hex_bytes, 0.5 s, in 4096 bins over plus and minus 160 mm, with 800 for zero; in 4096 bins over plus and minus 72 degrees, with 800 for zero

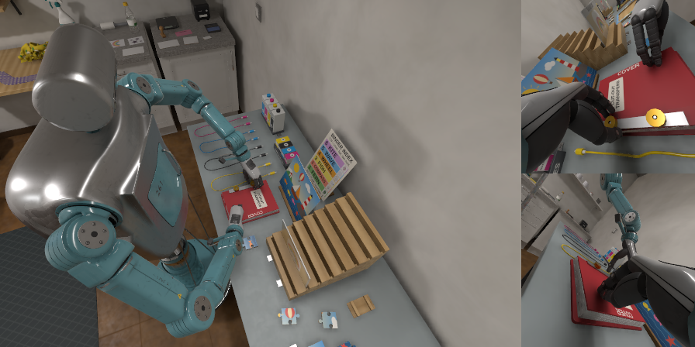R -84 984 512, 7 86 51, 12 -51 85, 0, tips 15 48 122, 24 52 126, 7 52 126. L -29 973 660, -1 100 0, -76 0 65, 30, tips 15 -24 124, 24 -69 125, 7 -70 126. Base. Camera 1020, 1 80 59, 100 -1 0

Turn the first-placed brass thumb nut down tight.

800800800800800800FFF8008008008008008008008008007F17FA7FF8057FA1EEB08800800800800800800800800800800800800
